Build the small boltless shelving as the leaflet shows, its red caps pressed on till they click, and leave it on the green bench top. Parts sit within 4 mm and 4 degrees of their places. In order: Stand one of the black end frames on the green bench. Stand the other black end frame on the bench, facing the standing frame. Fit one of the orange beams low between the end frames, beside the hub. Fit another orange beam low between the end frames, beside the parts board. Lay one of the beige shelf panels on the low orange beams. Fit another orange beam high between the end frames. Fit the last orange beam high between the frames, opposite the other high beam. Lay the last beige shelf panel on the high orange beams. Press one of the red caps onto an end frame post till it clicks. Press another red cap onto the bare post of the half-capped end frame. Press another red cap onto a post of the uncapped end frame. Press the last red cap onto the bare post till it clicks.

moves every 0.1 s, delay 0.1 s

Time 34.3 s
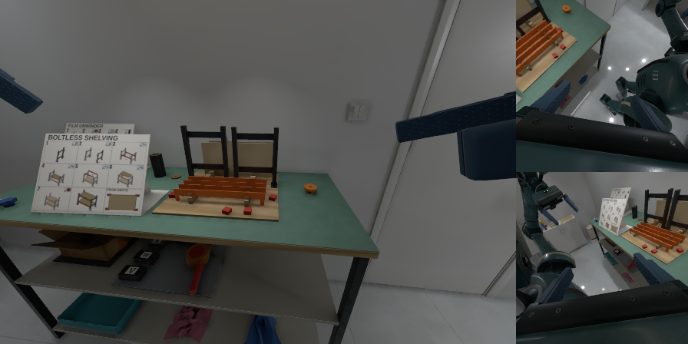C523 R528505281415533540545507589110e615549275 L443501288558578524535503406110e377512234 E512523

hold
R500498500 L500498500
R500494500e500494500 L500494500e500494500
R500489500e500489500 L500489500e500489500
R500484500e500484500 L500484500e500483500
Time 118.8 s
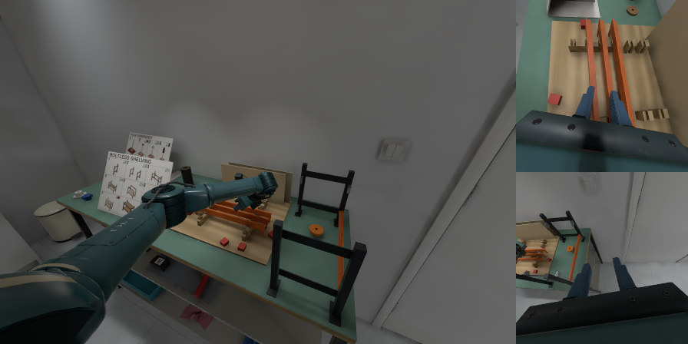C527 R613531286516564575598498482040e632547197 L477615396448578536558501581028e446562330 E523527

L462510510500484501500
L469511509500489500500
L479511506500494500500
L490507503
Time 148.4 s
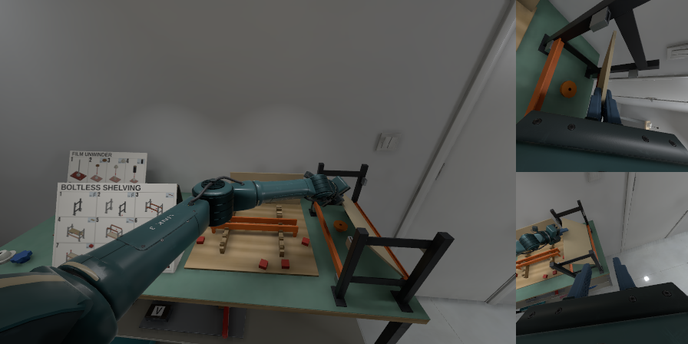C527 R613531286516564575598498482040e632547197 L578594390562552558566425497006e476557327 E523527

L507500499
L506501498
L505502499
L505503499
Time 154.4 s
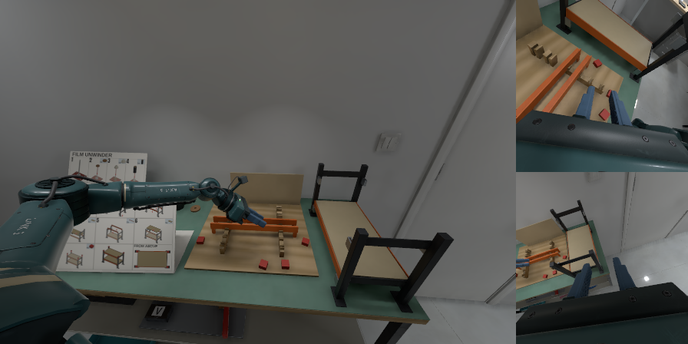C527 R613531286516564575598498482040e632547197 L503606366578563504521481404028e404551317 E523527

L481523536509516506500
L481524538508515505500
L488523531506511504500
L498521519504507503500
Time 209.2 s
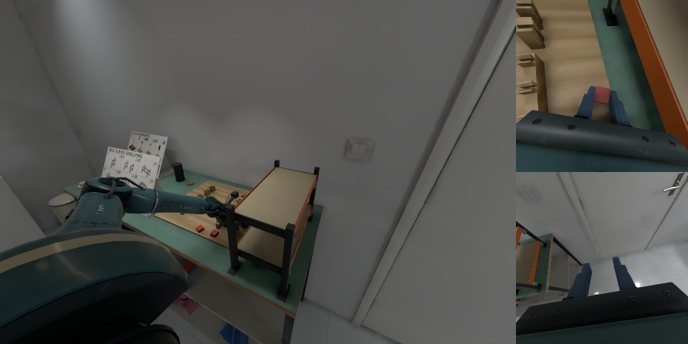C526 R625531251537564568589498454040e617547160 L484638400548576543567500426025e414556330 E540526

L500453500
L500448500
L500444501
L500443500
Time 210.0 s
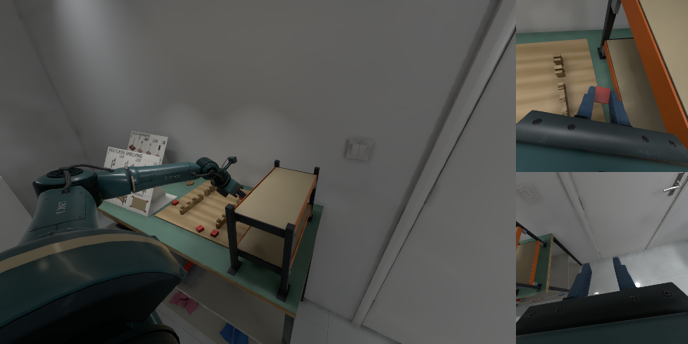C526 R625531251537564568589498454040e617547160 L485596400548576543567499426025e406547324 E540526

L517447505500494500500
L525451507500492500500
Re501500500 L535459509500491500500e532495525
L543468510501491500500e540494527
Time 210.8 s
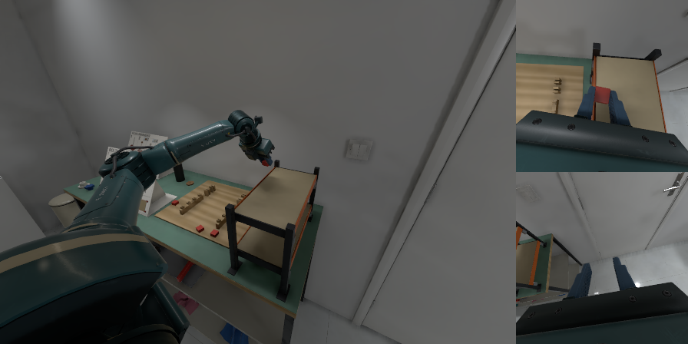C526 R625531251537564568588498453040e618547160 L511564406538577552581499442025e429543340 E540526

L555505511501492500500
L555507511501493500500
L554508511501494500500
L555507511501495499500
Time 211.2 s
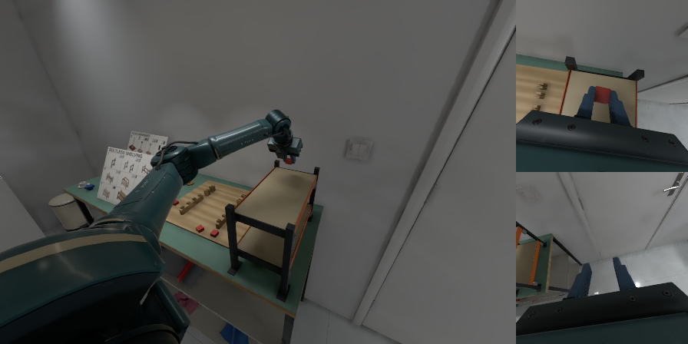C526 R625531251537564567588498453040e618547160 L534565411531577556588499452025e453542346 E540526

L554507511
L550508510500499500500
L536509507
L522510505
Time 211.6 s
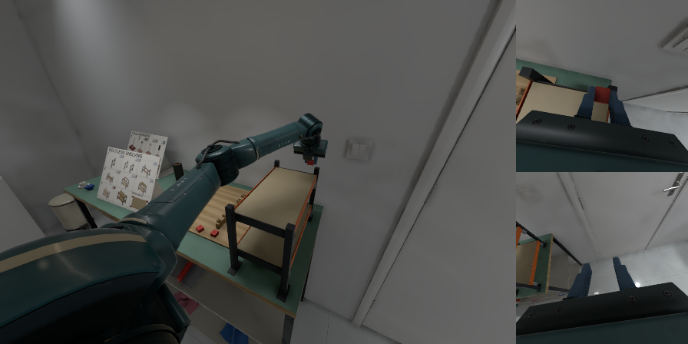C526 R625531251537564567588498453040e618547160 L556568416529577557590499456025e479541343 E540526

L508507503
hold
L499501501
hold
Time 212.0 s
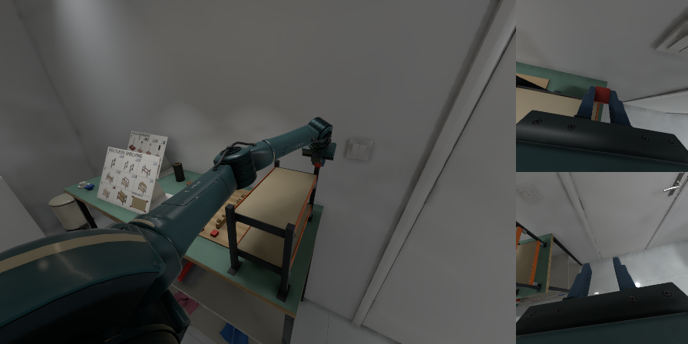C526 R625531251537564568589498454040e618547160 L562571417529577557590499456025e487541341 E540526

hold
hold
L500502500
L500503500500501499500
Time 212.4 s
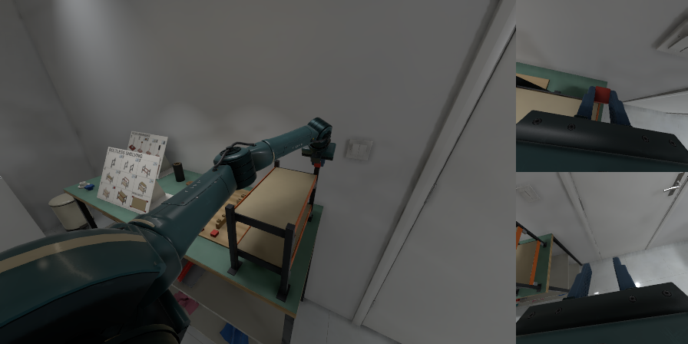C526 R625531251537564568589498454040e618547160 L562571417529577557590499456025e487541341 E540526

L500504500499501499500
L500504501499501499500
L501504500
L501505500
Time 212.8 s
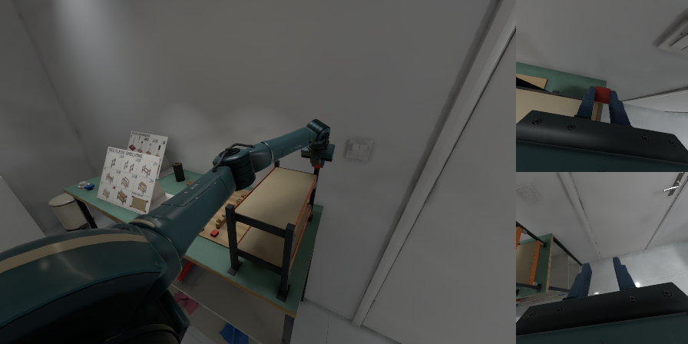C526 R625531251537564568589498454040e618547160 L562573418531577556589497455025e486542341 E540526

L500506500
L500506500
L500506500
L500506500
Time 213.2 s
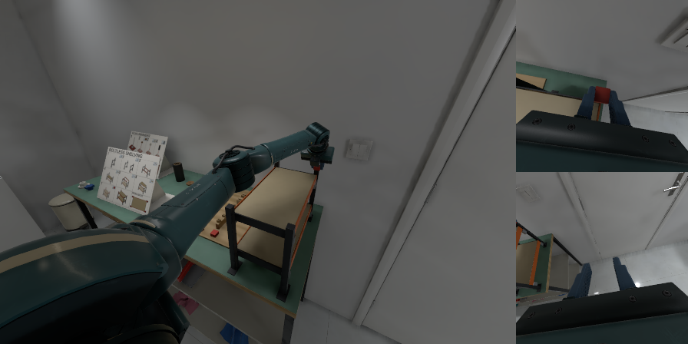C526 R625531251537564568589498454040e618547160 L562575418531577556589497455025e486543342 E540526

L500506500
L500508500
L500511500
L500513500
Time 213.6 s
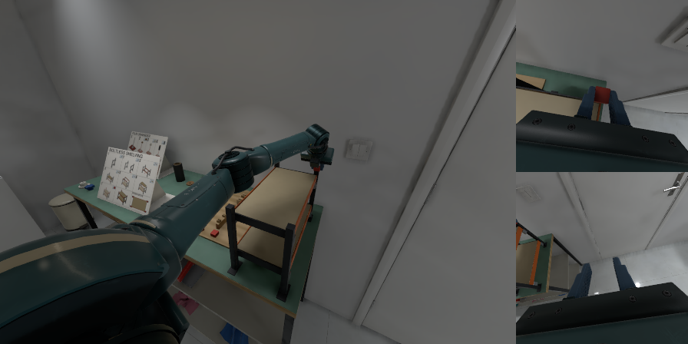C526 R625531251537564568589498454040e618547160 L562575418531576557589497455025e486544342 E540526

L500515500
L501501501500500500500
L501502501499500501500
L501502501499500500500
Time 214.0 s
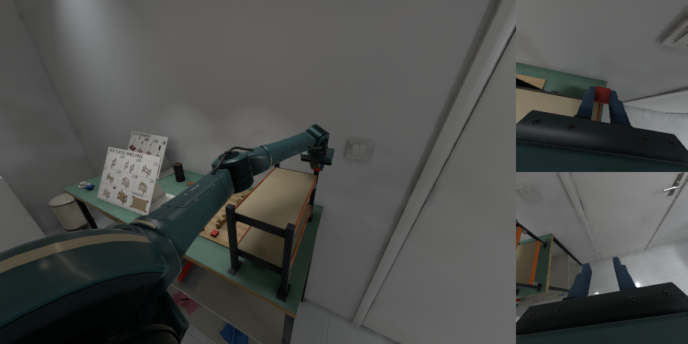C526 R625532251537564568589498454040e618547160 L562575418531576557589498455025e485544342 E540526

hold
hold
hold
L501502500499500500515
hold
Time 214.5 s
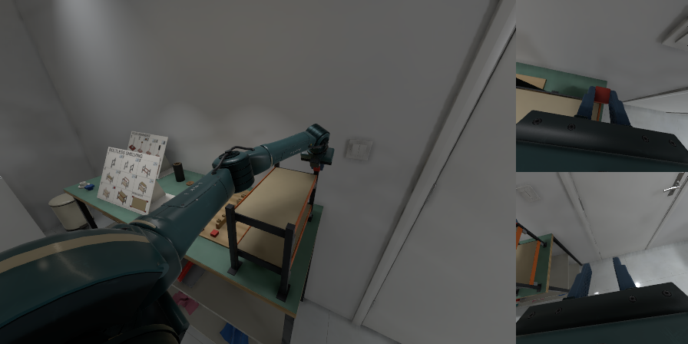C526 R625531251537564568589498454040e618547160 L562575418530576557589498455025e486544342 E540526

L500501500
hold
L500498499
L499492497
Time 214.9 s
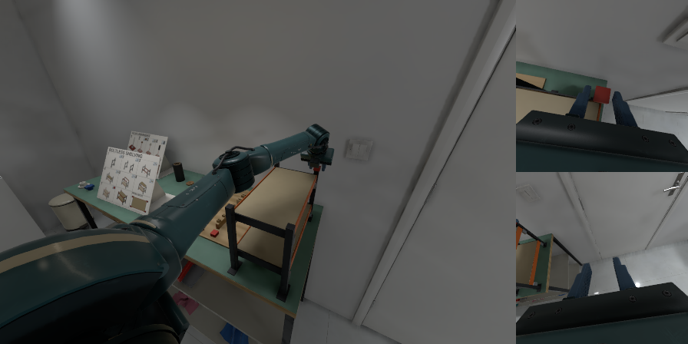C526 R625531251537564568589498454040e618547160 L562576418530577557589498455040e486544342 E540526

L497483494
L486482489
L475487484500500499508
L470496484
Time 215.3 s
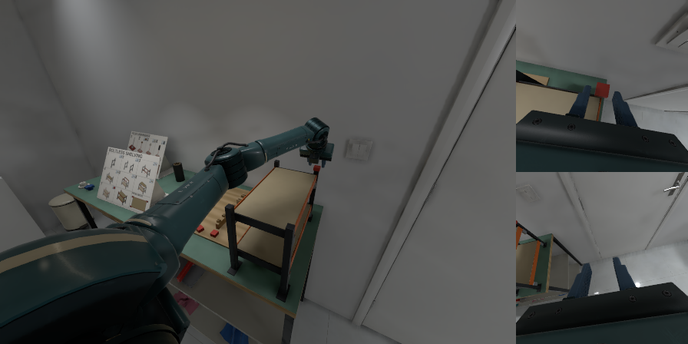C526 R625532251537564568589498454040e617547160 L558570414531576557589498455041e481542343 E540526

L474502486
L485504491
hold
hold
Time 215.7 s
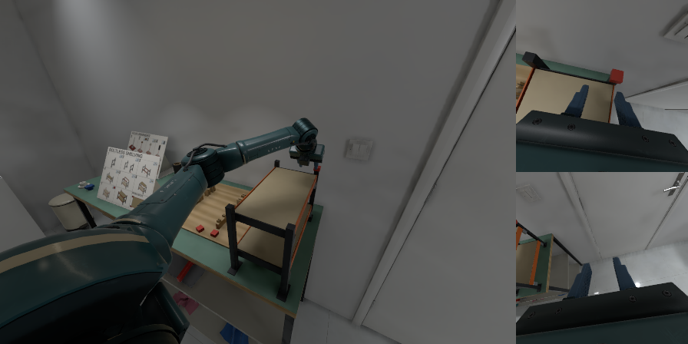C526 R625531251537564568589498454040e618547160 L550570409531576557589497455048e467543346 E540526

hold
hold
B501502504
B504508512
L499501501 B507514523
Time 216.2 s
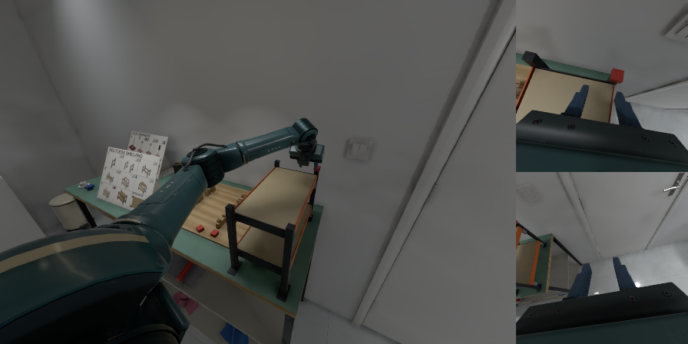C526 R625532251537564568589498454040e617547160 L550570409531576557589497455048e466544346 E540526

B510521534
B513526543
B515531549
B516534554
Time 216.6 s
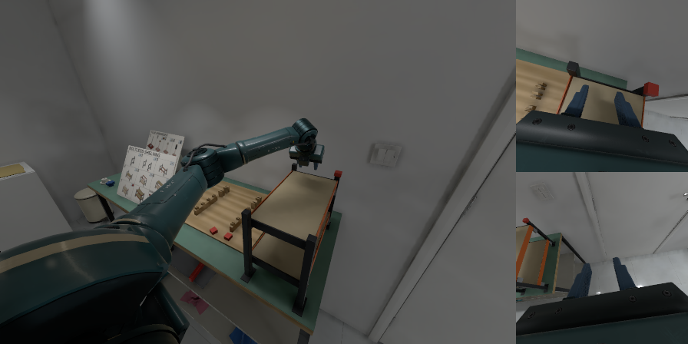C526 R625532251537564568589498454040e617547160 L549570409531576557589497455048e466544346 E540526

B516536558
B517537561
B517536560
B516535557
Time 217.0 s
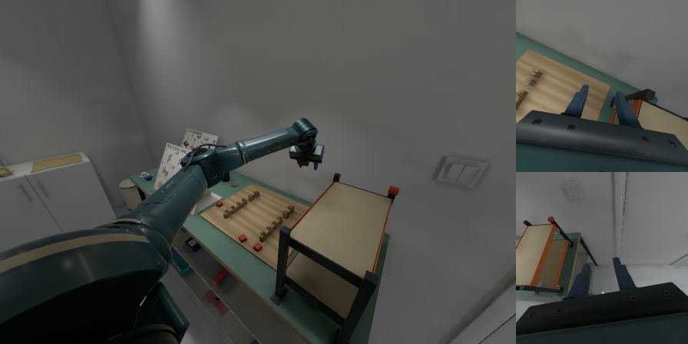C526 R625532251537564568589498454040e618547160 L549570409531576556589497455048e466544346 E540526

B515532553
B513529547
B511524538
B509518529
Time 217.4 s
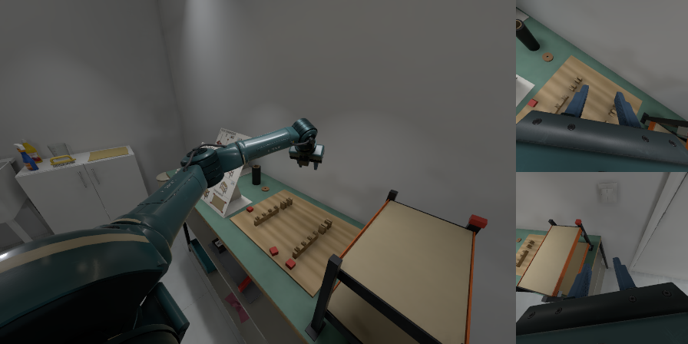C526 R625531251537564567589498454040e618547160 L549570409531577556589497455048e467544345 E540526

B506511519
B503504509
hold
hold
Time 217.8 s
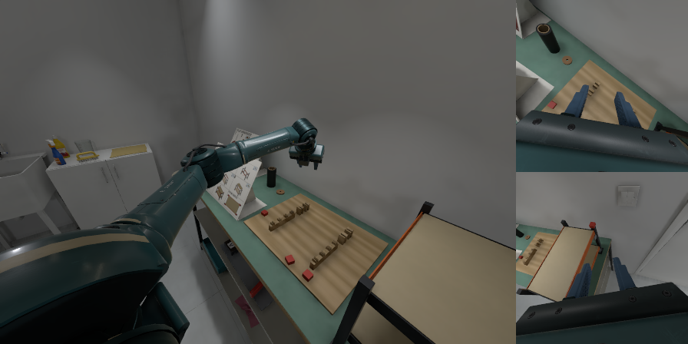C526 R625531251537564567588498453040e618547160 L550570409531577556589497455048e467544345 E540526

hold
hold
L491511501
L482522500
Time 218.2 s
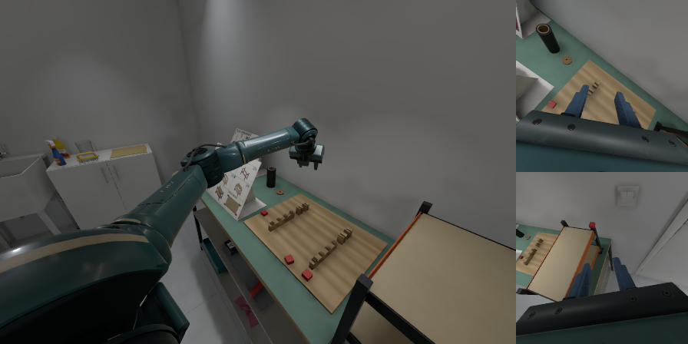C526 R625531251537564568589498454040e618547160 L549570409531576556589497455048e467544346 E540526

L472533501
L467537502
L465540502
L466541501501501499500
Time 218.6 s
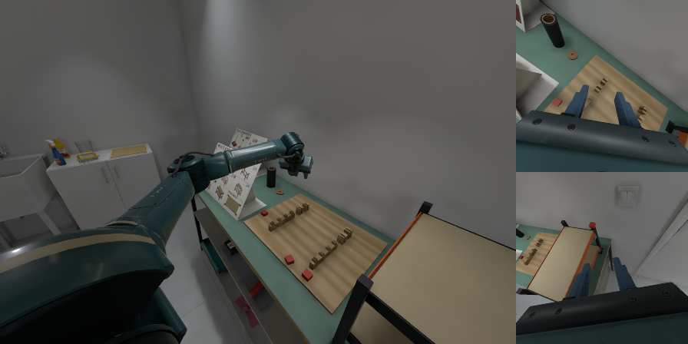C526 R625531251537564568589498454040e618547160 L539582409531576557589497455048e455549346 E540526

L466541501503501499500
L466540502504501499500
L466540502505502498500
L466540502505503497500
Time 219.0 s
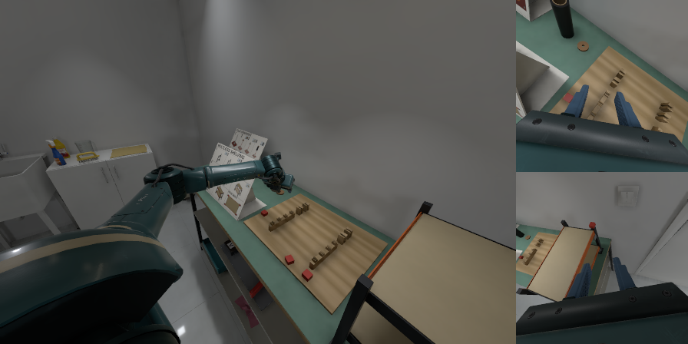C526 R625531251537564568589498454040e618547160 L525599410532574559589498454048e441556343 E540526

L466540502506502497500
L467539502506502498500
L468539501505502498500
L471535502504502498500e485504492
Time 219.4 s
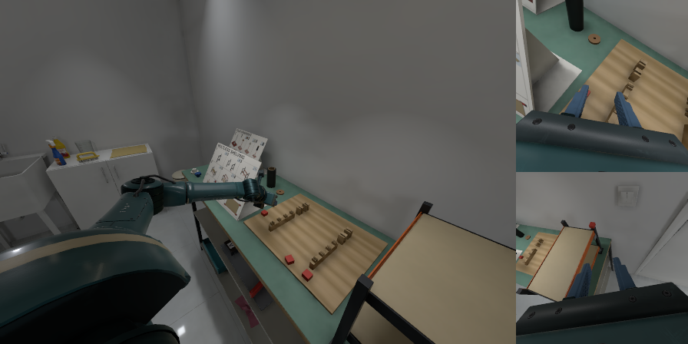C526 R625531251537564568589498454040e618547160 L511616410537567564587499451048e428560338 E540526

L481528504
L491519506501500500500
L498510504
hold
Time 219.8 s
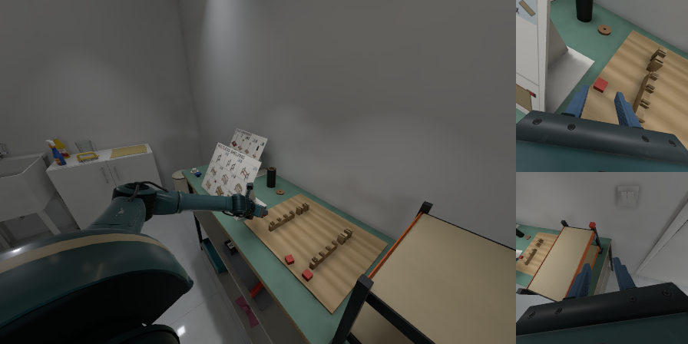C526 R625531251537564568589498454040e618547160 L502628412539564566586499450048e425563335 E540526

hold
hold
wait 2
L505507506
L509513512500501500500
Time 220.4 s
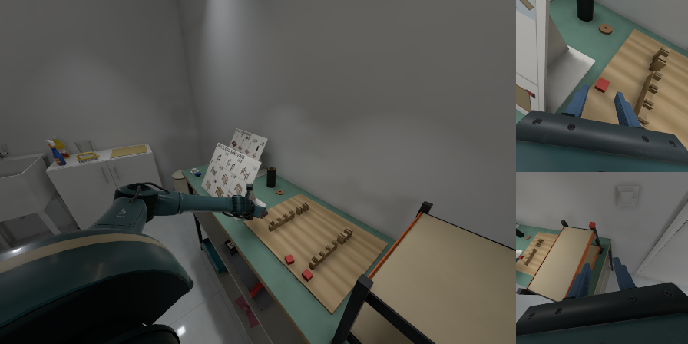C526 R625531251537564568589498454040e618547160 L502629412539564566587499450048e425563335 E540526

L512517516
L511516517
L509513513
L506509509
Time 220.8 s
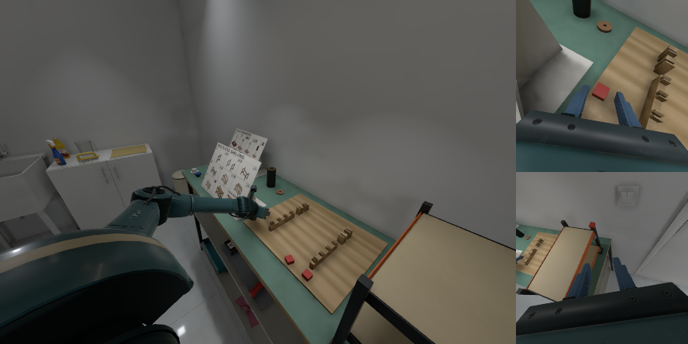C526 R625531251537564568589498454040e618547160 L506635418539564566586499449048e433567338 E540526

L503504505
L501501502
hold
L499500500500500500460
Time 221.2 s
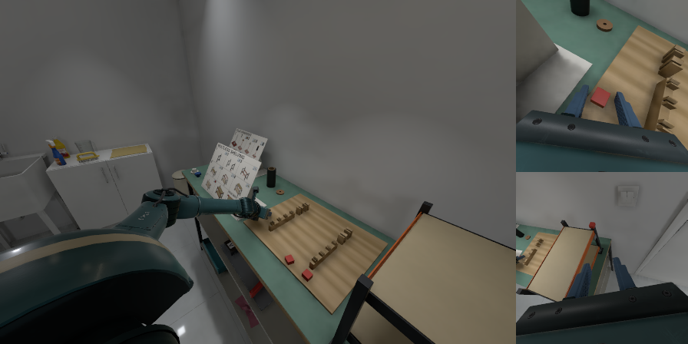C526 R625531251537564568589498454040e618547160 L508637421539564566586499449048e437569339 E540526

L499500500500500500460
L500500500500500500460
L500500500500500500466
hold
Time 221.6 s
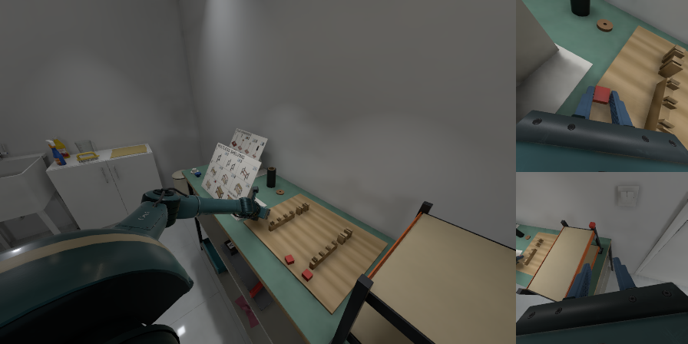C526 R625531251537564568589498454040e618547160 L507637421539564566586499449026e437569339 E540526

hold
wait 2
E491500
E467500
E435500
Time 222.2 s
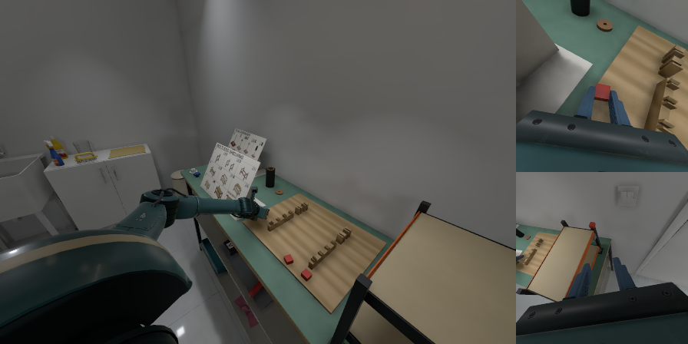C526 R624531253536564568589498455040e619547162 L504637421538564567587499451025e435569338 E539526

E408500
E398500
E410500
E441500
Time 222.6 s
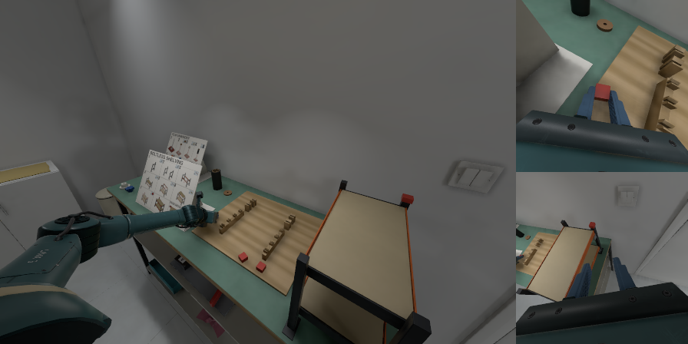C526 R608531295510564576599498489040e634547208 L436637410512564576599499485025e401569307 E518526

hold
hold
hold
hold
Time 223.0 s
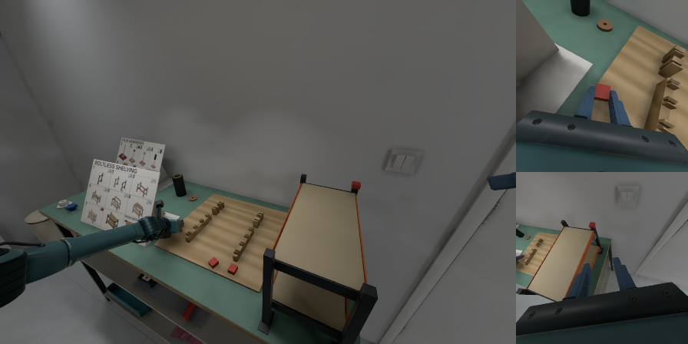C526 R596531310498564577600498504040e636547228 L409637398501564577600499500025e390569291 E510526

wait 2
L509490501
L520480501
L534473501
L544473500e505495507
